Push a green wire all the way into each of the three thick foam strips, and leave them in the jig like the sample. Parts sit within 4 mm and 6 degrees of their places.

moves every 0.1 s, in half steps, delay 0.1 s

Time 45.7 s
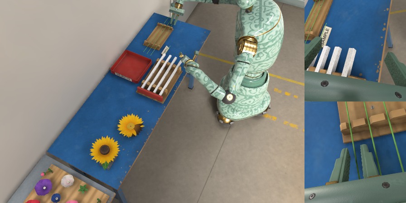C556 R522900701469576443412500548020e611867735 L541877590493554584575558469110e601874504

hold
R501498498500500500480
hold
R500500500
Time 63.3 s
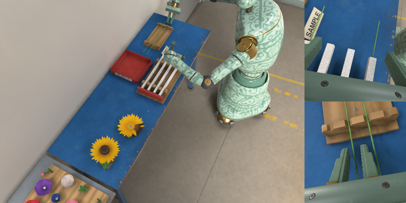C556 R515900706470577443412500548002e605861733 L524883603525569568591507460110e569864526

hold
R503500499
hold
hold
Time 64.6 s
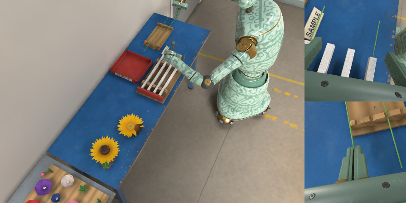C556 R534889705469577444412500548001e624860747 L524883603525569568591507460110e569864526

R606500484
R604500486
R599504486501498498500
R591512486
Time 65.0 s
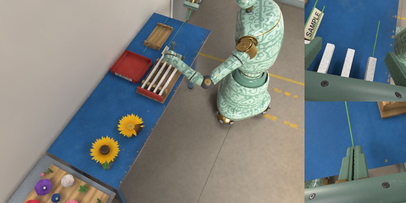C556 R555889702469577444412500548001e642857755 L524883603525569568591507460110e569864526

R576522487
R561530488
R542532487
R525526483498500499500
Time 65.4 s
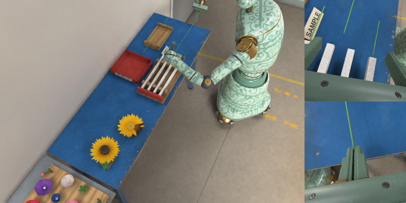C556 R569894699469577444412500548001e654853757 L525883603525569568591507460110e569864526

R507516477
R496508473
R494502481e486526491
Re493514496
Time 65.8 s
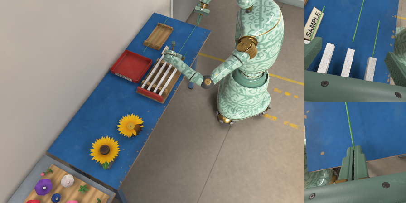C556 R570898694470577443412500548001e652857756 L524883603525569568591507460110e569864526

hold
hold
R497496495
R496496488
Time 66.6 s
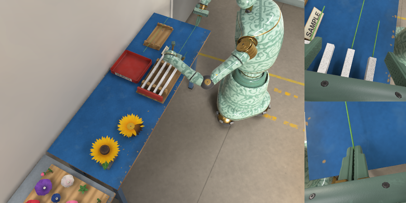C556 R568897691470577443412500548001e649860755 L524883603525569568591507460110e569864526

R494500487
R499498496
hold
hold
R489500477
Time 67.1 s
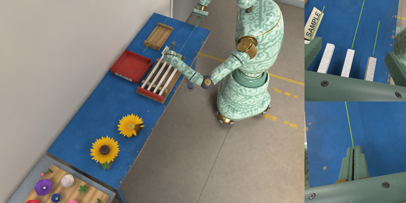C556 R567897688470577443412500548001e647861754 L524883603525569568591507460110e569864526

R475500454
R462500431
R457498421
R453498413
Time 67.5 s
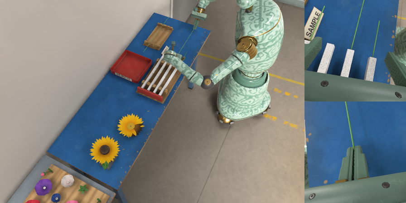C556 R561897678470577443412501548001e634869748 L524883603525569568591507460110e569864526

R453498411
R453498411497500501500
R453498411
R453498411
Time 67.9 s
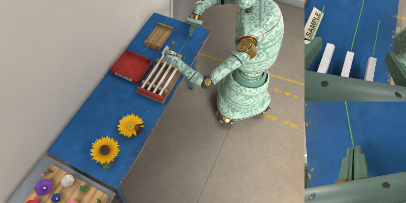C556 R551898659470576443412501547001e617874736 L524883603525569568591507460110e569864526

R453496411
R455496414
R455496414
R453498413e445502419
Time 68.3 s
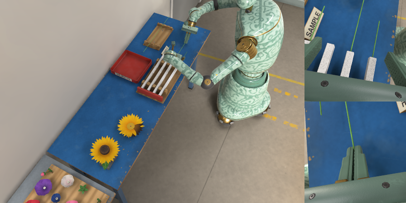C556 R541897641470577443412500547001e603875721 L524883603525569568591507460110e569864526

R453498411e450500414
R456498416498500499500
R461498426
R470498444
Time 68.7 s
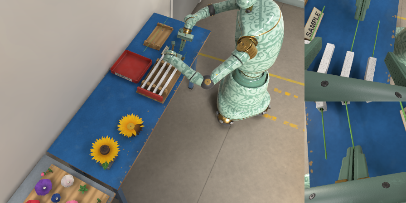C556 R531897622470577443412501547001e594873704 L524883603525569568591507460110e569864526

R479498462
R485498474
R490498480
R494498487
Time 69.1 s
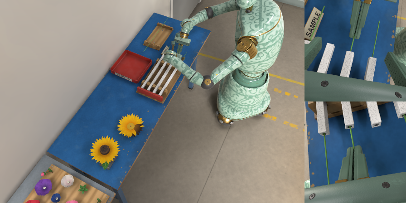C556 R527897614470577443412501547001e591872698 L524883603525569568591507460110e569864526

hold
hold
hold
R497500497499502502521
R499500497
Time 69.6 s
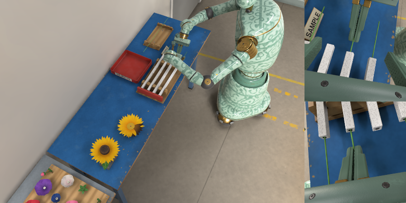C556 R527897614470577443412501547001e591872697 L525883603525569568591507460110e569864526

R500500500
R504494506
R509470518
R513450532500500500528
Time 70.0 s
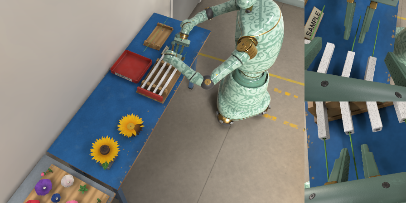C556 R527896614469576443412500548022e590871699 L524883603525569568591507460110e569864526

R507448555
R500462578
R488478599e519490563
R483490615e527494566
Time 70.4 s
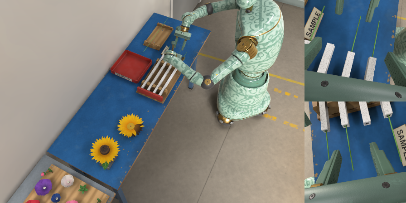C556 R528887627469576443412500548050e592867710 L524883603525569568591507460110e569864526

R481494622e529490566
R480494624e530486562
R478494623502500501500e528482556
R478496623
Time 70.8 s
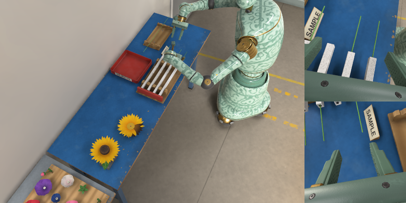C556 R523886653470576443412501548050e599865724 L524883603525569568591507460110e569864526

R479494622
R479494622
R479494622
R478496623501500503500
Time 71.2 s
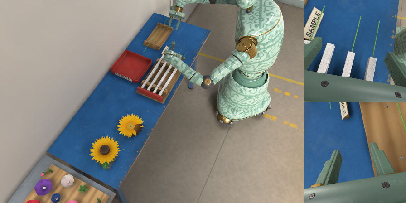C556 R519884679470576443412501548050e603859732 L524883603525569568591507460110e569864526

R478496623
R479494622
R479494622
R480494613
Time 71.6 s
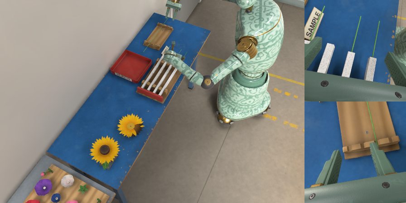C556 R514883705469576443412500548050e603852735 L524883603525569568591507460110e569864526

R487496572
R496498526
hold
hold
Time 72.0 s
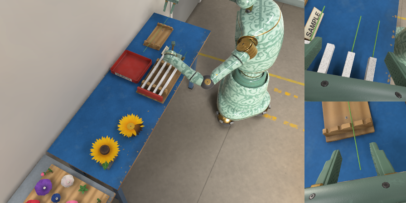C556 R512883717469576443412500548050e600848734 L524883603525569568591507460110e569864526

hold
hold
R496524488500500500470
R490548478
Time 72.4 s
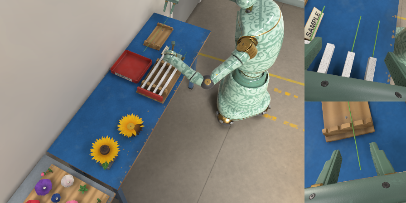C556 R512884717469576443412500548048e600849734 L525883603525569568591507460110e569864526

R488560473
R489554477
R492550480
R494540485
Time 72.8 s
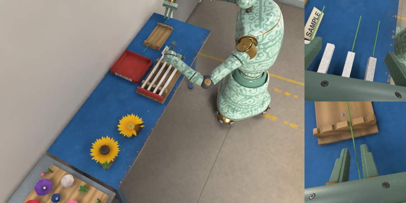C556 R510896712469576443412500548020e598854729 L524883603525569568591507460110e569864526

R497526491
R499510497
hold
hold
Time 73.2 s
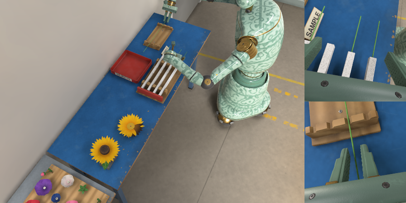C556 R509900711469576443412500548020e597855728 L524883603525569568591507460110e569864526

R502498501500500500480
R502500501
hold
hold
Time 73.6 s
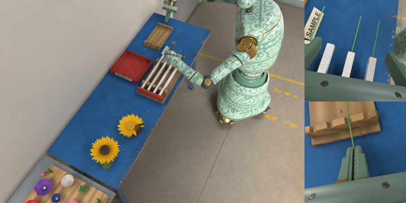C556 R509900711469576443412500548001e597855728 L524883603525569568591507460110e569864526

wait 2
R506472502
R516446503e519494525
R533440502
R551456498
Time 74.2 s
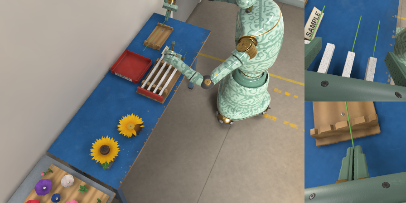C556 R511893711469576443412500548001e601855732 L524883603525569568591507460110e569864526

R571474494
R587486491
R597494488
R599498486
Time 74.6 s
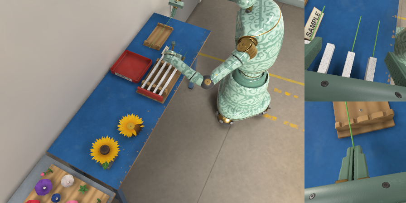C556 R526889710469577444412500548001e617859744 L524883603525569568591507460110e569864526

R602498485
R601500487
R595506487
R586514488
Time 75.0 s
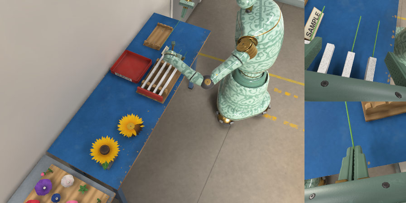C556 R546889707468576444412499548001e636859752 L524883603525569568591507460110e569864526

R571522488
R556530489
R538530487
R523524482
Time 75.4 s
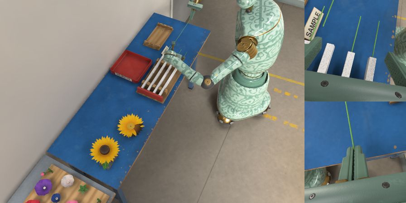C556 R560894705469576443412500548001e647858755 L524883603525569568591507460110e569864526

R506514477
R494506475
R491502482
hold
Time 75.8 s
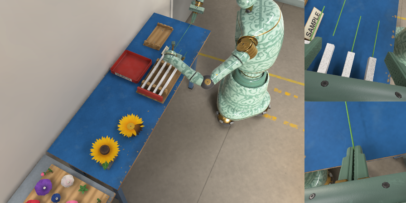C556 R560897700469576443412500548001e646860754 L524883603525569568591507460110e569864526

hold
hold
R500498494
R498498487
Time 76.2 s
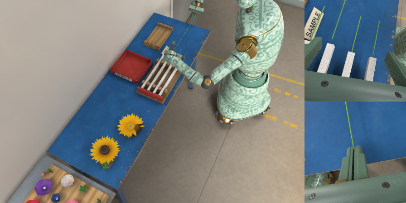C556 R560897699469576443412500548001e646860754 L524883603525569568591507460110e569864526

R495498482
R494498479
R492498479
R490498478
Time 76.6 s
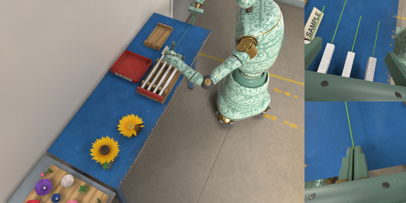C556 R559897695469576443412500548001e643862753 L524883603525569568591507460110e569864526

R494498487
R497498495
hold
hold
R490500478
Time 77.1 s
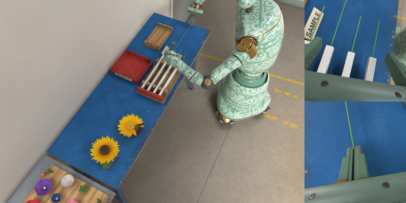C556 R558897694469576443412500548001e641863752 L524883603525569568591507460110e569864526

R478500453e461528479
R464498429e442536466
R457498419
R455496412
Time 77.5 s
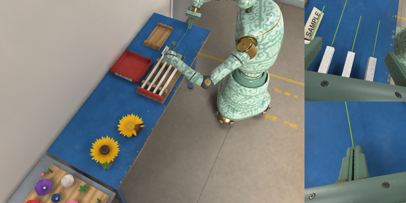C556 R551897680469576443412500547001e630869746 L524883603525569568591507460110e569864526

R453498411
R453498411
R453498411497500501500
R455498412
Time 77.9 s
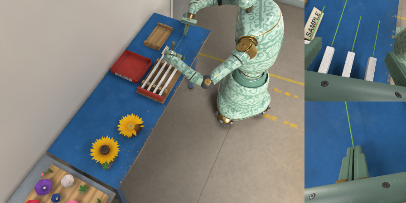C556 R541897662469576443412500547001e615873734 L524883603525569568591507460110e569864526

R455498412
R454498409
R453496411
R453496411
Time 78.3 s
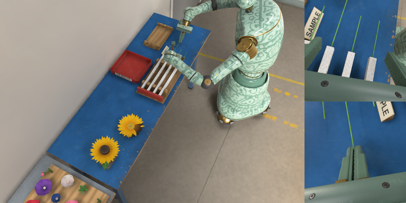C556 R531897643469576443412500547001e601873720 L524883603525569568591507460110e569864526

R455498412500500500500e450498416
R458498417
R462498424
R471498442
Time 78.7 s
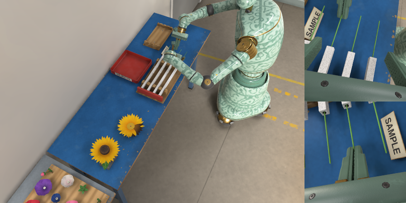C556 R522897626469577443412500548001e592871703 L524883603525569568591507460110e569864526

R480498458
R487500470
R490500478
R496498486
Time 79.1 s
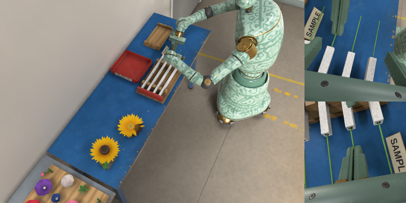C556 R518897619469577444412500548001e589870697 L524883603525569568591507460110e569864526

hold
R500498494
hold
R500498494497498501521 L499496496
R501498496 L496484486
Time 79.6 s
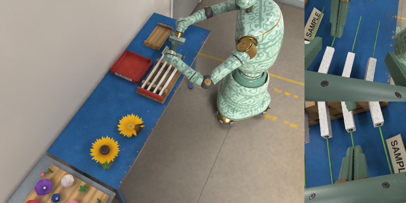C556 R518897619469577444412499548002e589869696 L525883603525569568591507460110e569864526

L492472474
R503500505 L489464469
R504494508 L488462467498500499500
R509468518 L487462464
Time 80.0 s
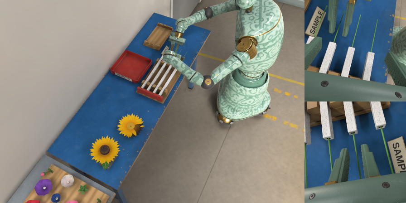C556 R518897618469576443412500547022e589870697 L523877597525569568591507460110e568859524

R516438528500500500540 L488464467
R519414532500500500540 L490464467
R518404529500500500540 L491466470
R517396526501498498538e486450525 L494476479
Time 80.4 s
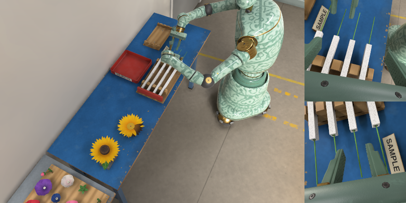C556 R521884624468576443412500548062e588863704 L520869590525569568591506460110e568853522

R515398524
R510434514
hold
R503498499500500500500
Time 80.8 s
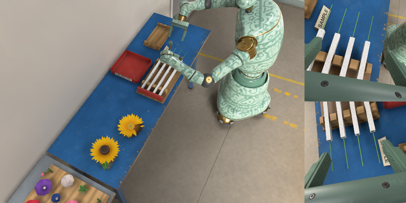C556 R523867628469576443412500547090e586855707 L519867589525569568591506460110e568853521

R501498498
hold
hold
hold
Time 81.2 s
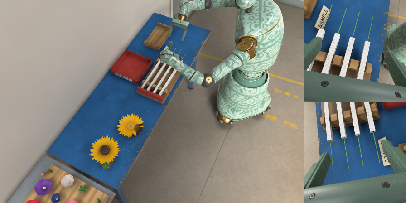C556 R523867628469576443412500547090e585855707 L519868589525569568591506460110e568853521

R502500501
hold
hold
hold
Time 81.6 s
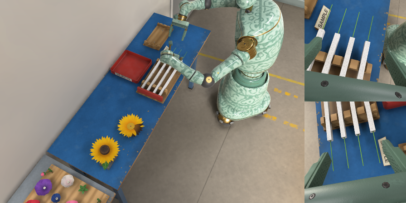C556 R523867628469576443412500547090e586856707 L519868589525569568591506460110e568853521

hold
hold
hold
hold
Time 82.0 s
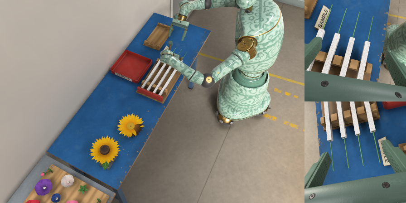C556 R523867628469576443412500547090e586856707 L519868589525569568591506460110e568853521

done
